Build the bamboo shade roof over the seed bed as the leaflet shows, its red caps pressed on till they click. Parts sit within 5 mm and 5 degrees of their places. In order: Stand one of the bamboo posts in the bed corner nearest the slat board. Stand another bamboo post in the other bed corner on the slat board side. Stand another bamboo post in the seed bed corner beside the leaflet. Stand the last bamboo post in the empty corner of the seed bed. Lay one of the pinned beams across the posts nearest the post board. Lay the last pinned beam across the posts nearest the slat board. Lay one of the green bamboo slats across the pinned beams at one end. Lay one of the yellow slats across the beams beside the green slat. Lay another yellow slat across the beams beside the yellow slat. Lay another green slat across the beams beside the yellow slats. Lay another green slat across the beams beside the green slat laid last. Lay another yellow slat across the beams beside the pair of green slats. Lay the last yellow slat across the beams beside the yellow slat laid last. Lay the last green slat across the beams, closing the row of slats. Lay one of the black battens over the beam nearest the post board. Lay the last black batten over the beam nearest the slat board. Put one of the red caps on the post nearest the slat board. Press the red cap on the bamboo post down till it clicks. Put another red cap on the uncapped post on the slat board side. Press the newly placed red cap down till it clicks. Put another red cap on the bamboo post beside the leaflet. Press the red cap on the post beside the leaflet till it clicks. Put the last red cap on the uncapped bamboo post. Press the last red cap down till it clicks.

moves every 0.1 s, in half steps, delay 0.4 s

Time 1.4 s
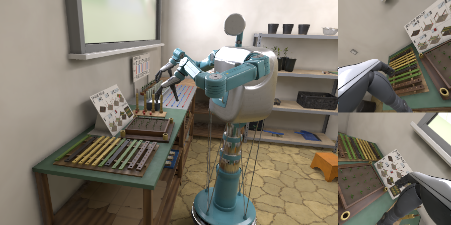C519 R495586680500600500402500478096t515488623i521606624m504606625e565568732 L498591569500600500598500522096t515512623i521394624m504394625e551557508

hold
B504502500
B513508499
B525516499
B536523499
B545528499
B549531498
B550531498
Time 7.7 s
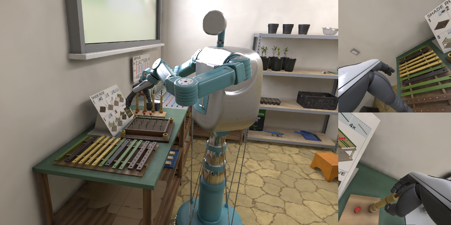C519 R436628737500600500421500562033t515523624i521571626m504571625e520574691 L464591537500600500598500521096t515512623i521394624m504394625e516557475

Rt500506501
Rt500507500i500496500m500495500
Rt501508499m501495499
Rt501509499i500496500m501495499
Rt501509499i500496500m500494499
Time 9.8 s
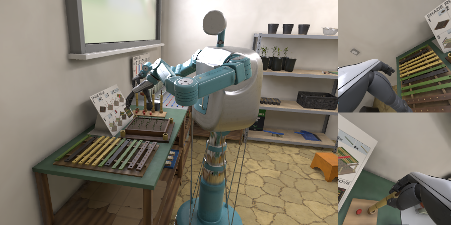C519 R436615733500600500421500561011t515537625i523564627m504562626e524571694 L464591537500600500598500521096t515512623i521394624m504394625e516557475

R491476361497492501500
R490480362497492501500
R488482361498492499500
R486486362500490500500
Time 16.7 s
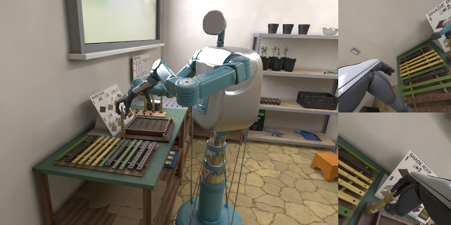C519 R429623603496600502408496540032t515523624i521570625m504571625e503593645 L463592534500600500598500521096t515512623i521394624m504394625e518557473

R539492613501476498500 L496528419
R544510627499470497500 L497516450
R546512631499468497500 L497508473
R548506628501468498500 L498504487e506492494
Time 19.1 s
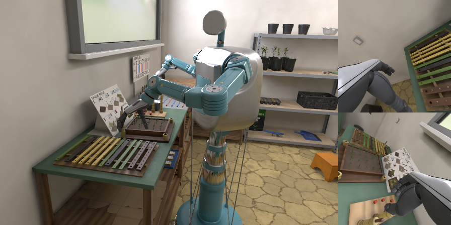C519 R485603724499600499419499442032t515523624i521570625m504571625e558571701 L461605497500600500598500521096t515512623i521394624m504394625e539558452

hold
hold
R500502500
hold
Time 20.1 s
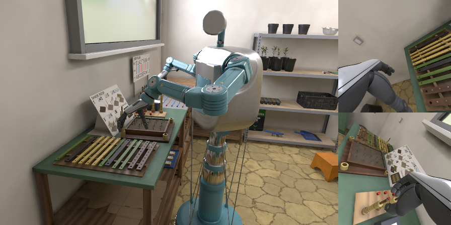C519 R488608731500600500420500440032t515523624i521570625m504571625e556569701 L461605497500600500598500521096t515512623i521394624m504394625e539558453

R499544502
R500526500
R500514500
R500506500
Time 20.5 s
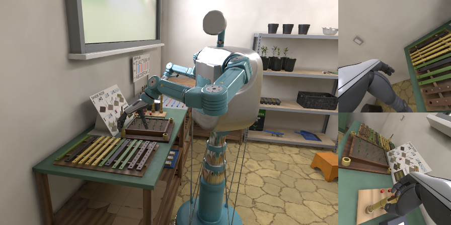C519 R488620731500600500420500440032t515523624i521570625m504571625e556574699 L461605497500600500598500521096t515512623i521394624m504394625e539558453

hold
hold
Rt499505501i501496501m500496501
Rt500506501
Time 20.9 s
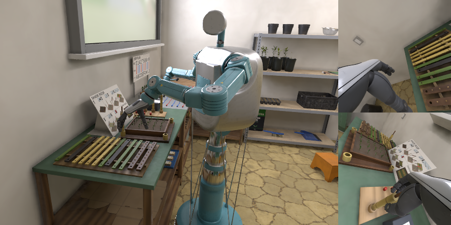C519 R488628731500600500420500440032t515523624i521570625m504571625e554576698 L461605497500600500598500521096t515512623i521394624m504394625e539558453

Rt500507500m500495500
Rt501509499i500496500m500494499
Rt501510499i500496500m500494499
Rt501509499i500495500m500494499
Rt501509498i499495499m500494498
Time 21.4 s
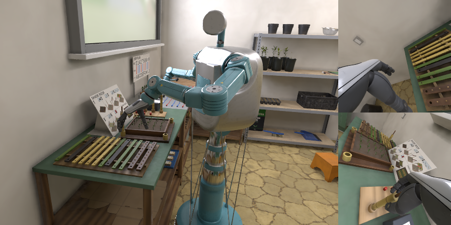C519 R488628731500600500420500440026t515526625i522568626m504568626e554576698 L461605497500600500598500521096t515512623i521394624m504394625e539558453

Rt501512497i499493499m501494498
Rt500512497
hold
Rt499512496
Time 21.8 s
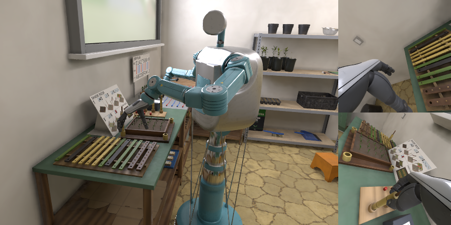C519 R488628731500600500420500440014t516535625i522565627m504562626e554576698 L461605497500600500598500521096t515512623i521394624m504394625e539558453

Rt498512496
R500502500
hold
hold
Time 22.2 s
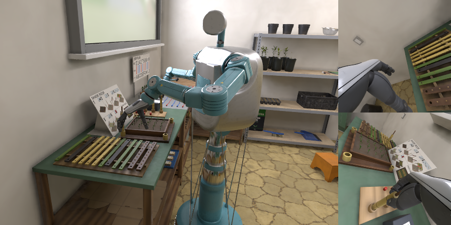C519 R488628731500600500420500440012t516536625i522564627m504561625e554576698 L461605497500600500598500521096t515512623i521394624m504394625e539558453

hold
R502504501
hold
hold
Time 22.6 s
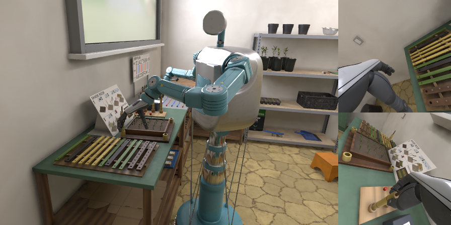C519 R488628731500600500420500440012t515536625i522564627m504561626e554576698 L461605497500600500598500521096t515512623i521394624m504394625e539558453

R500478500
R499450497
R492426482500494500500
R489420459500486500500e513480510
R490436422500472500500e519490504
R497458390500458500500
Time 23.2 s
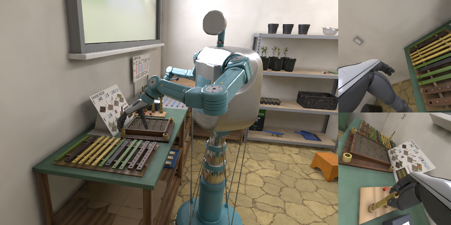C519 R488627731500600500420500440012t515536625i522564627m504562626e555575698 L461605497500600500598500521096t515512623i521394624m504394625e539558453

R519476372498450499500
R540488373498446499500
R558498376498444499500
R567502381498444499500
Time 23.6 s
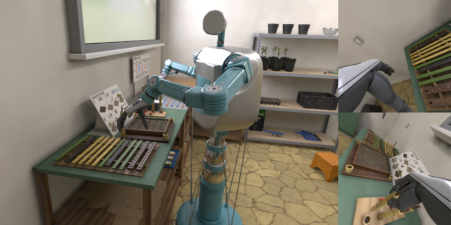C519 R487612719500600501429501429012t514536625i522564627m504562626e558572700 L461605497500600500598500521096t515512623i521394624m504394625e539558453

R563504379497446501500e546496492
R554506372497448501500e537484501
R539506365497450498500e509488505
R525504362497454498500
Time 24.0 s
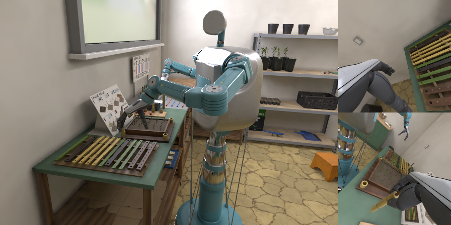C519 R494609696500600501457501410012t514536625i522564627m504562626e565577697 L461605497500600500598500521096t515512623i521394624m504394625e539558453

R509504362497456501500
R500502361497458501500
R492500370497462501500e402492517
R489500380497468501500e388484513
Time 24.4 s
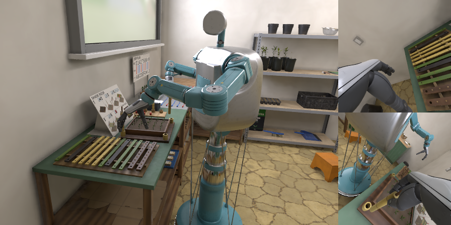C519 R506610667500600501497501400012t514536625i522564627m504562626e572575696 L461605497500600500598500521096t515512623i521394624m504394625e539558453

R485502394497472501500e384480504
R486500409498476499500e391488492
R485500419497480501500e407512473
R483502418497482501500
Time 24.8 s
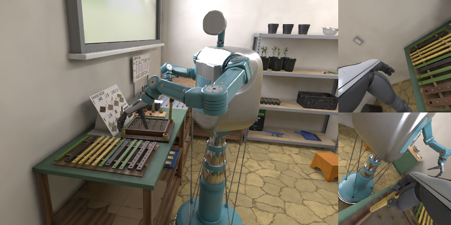C519 R506610639500600501525501403012t514536625i522564627m504562626e557574699 L461605497500600500598500521096t515512623i521394624m504394625e539558453

R477502401497478501500
R472500384498472499500 L500500500
R474504390500474500500
R480512412499480502500
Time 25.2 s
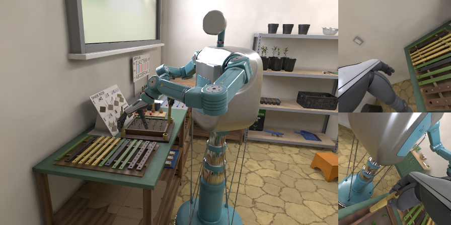C519 R504610620500600501541501409012t514536625i522564627m504562626e535572697 L461605497500600500598500521096t515512623i521394624m504394625e539558453

R490516450499488502500
R495514481
R498510496
R500506500
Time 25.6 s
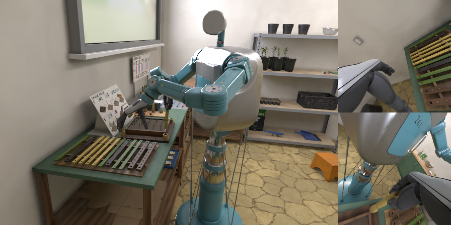C519 R499611598500600501557501418012t514536625i522564627m504562626e515587676 L461605497500600500598500521096t515512623i521394624m504394625e539558453

R500504500
hold
R500500500
hold
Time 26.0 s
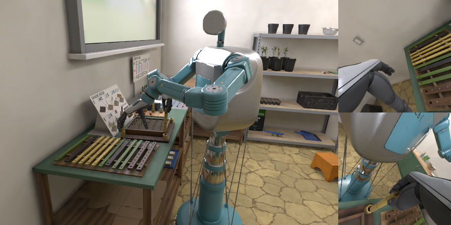C519 R497614594500600501560501420012t514536625i522564627m504562626e511590669 L461605497500600500598500521096t515512623i521394624m504394625e539558453

hold
hold
hold
R500498500
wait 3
R500502500498500499500
R499506502498500496500
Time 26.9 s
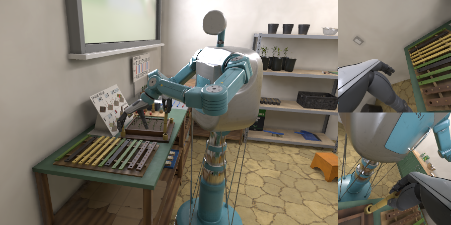C519 R498614594500600500560501420012t514536625i522564627m504562626e512590669 L461605497500600500598500521096t515512623i521394624m504394625e539558453

R496510502499500495500
R496512502499500495500
R499512502499500495500
R499512502
R499512502
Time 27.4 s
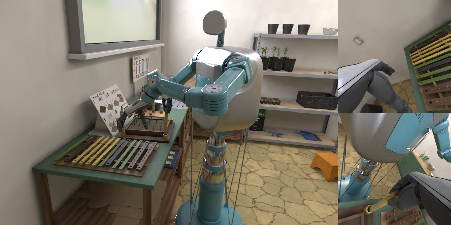C519 R498614594500600500560500420012t514536625i522564627m504562626e512590670 L461605497500600500598500521096t515512623i521394624m504394625e539558453

R499512502
R500512500
R500512500
R500510500
